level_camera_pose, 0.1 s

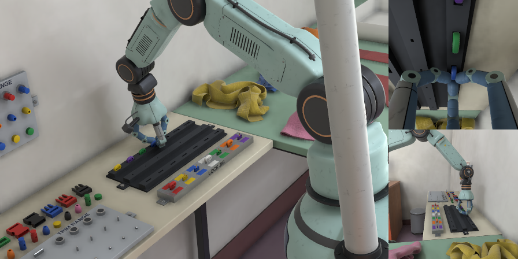R -161 837 1549, 12 98 17, -43 -10 89, 4, tips 0 -12 133, 10 7 133, -6 3 132. Base. Camera 855, -3 46 89, 100 7 0
R460709637512598517457490589004t500500500i500500500m500500500 B500500500

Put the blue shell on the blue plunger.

R460709637512598517457490589001t500502499i497498499m499500500
